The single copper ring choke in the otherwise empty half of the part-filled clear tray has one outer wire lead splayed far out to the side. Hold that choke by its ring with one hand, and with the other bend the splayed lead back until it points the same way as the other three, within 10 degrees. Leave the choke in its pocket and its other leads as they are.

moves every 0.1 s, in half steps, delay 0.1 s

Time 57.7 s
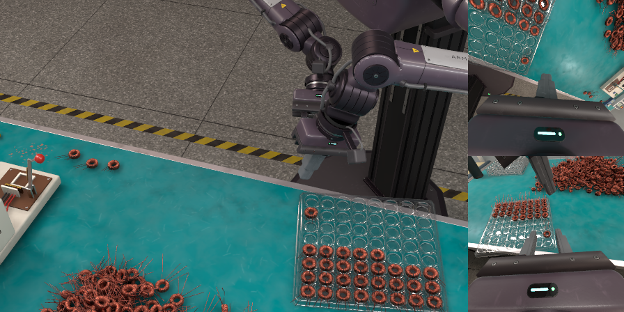C544 R535727487487550415401499515038e487669598 L527720464466594505408468477000e622664460

hold
hold
hold
hold
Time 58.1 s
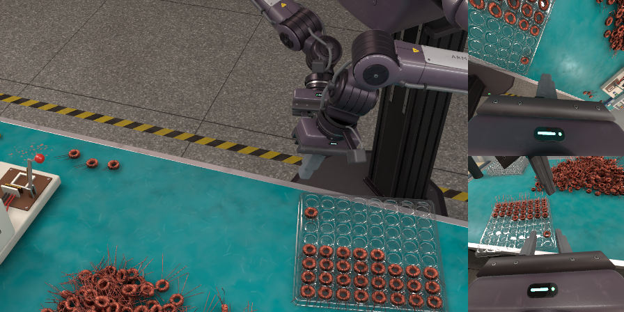C544 R535727487487550415401499515038e487669598 L526720464466594505408468478000e622664460

hold
hold
hold
hold
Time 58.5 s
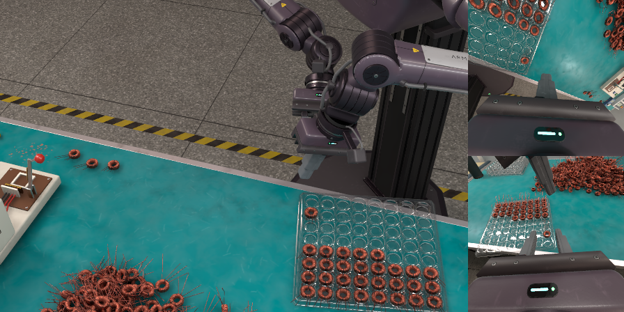C544 R535727487487550415401499515038e487669598 L526719464466594505408468478000e622664460

done
